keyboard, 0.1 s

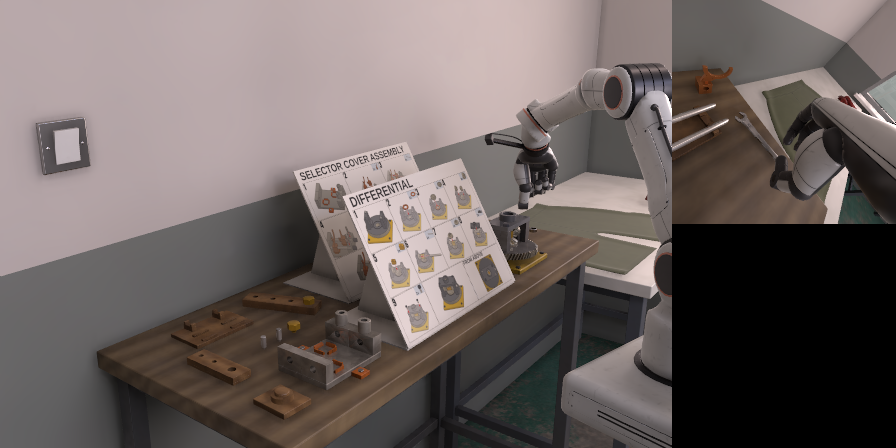R 499 530 1852, -1 100 -1, 29 1 96, 12, tips 25 43 155, 25 90 156, 9 62 105, -14 57 94, -30 56 84. Base. Camera 1457, 0 29 96, 100 2 0

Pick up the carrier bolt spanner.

> a2 f2 w8 e4
